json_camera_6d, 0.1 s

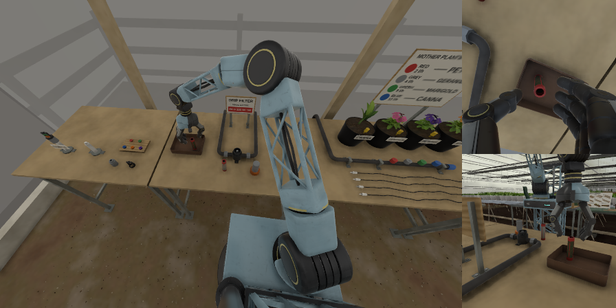R -239 -106 934, -4 60 80, -96 19 -19, 62, tips 0 -44 175, 30 42 178, 0 42 178, -30 41 178. Camera 817, 0 -59 -81
{"arm": {"position": [-0.239, -0.106, 0.934], "rotation": [0.266, 0.780, -0.566, -0.963, 0.192, -0.187], "gripper": 0.062, "thumb": [0.000, -0.044, 0.175], "index": [0.030, 0.042, 0.178], "middle": [0.000, 0.042, 0.178], "ring": [-0.030, 0.041, 0.178]}}

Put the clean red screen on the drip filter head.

{"arm": {"position": [-0.221, -0.113, 0.897], "rotation": [0.274, 0.779, -0.564, -0.962, 0.216, -0.170], "gripper": 0.063, "thumb": [0.000, -0.044, 0.175], "index": [0.030, 0.042, 0.178], "middle": [0.000, 0.043, 0.178], "ring": [-0.030, 0.042, 0.178]}}
